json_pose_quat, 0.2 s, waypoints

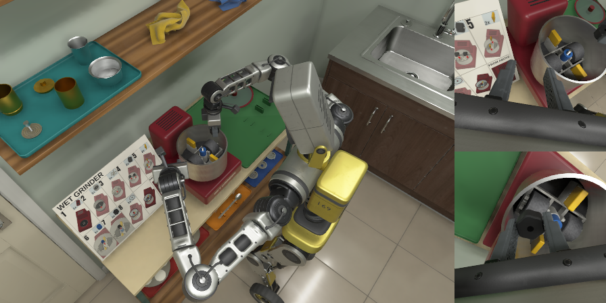R 440 -7 264, -1 -1 -100, -64 76 0, 36. L 442 241 325, 55 -54 -64, -70 -71 0, 40. Base. Camera -103 670 1348, 33 -47 -82, -81 -58 0
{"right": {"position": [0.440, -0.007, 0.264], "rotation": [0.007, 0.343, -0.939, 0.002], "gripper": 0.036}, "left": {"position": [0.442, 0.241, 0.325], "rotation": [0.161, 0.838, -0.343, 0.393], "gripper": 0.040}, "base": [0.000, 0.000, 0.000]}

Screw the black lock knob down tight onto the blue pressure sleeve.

{"right": {"position": [0.452, 0.041, 0.251], "rotation": [0.002, 0.396, -0.918, 0.002], "gripper": 0.026}, "left": {"position": [0.442, 0.241, 0.326], "rotation": [0.162, 0.837, -0.343, 0.393]}}
